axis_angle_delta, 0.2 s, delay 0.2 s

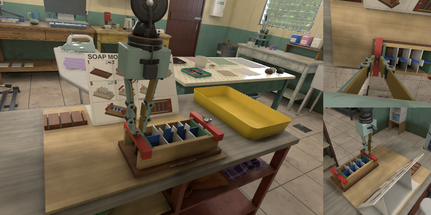R 779 -299 150, 0 0 -100, 100 -3 0, 20. Camera 562 -785 484, 46 77 -45, 88 -46 13

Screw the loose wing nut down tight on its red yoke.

position: 0.0 0.0 -0.3; gripper: 0.0
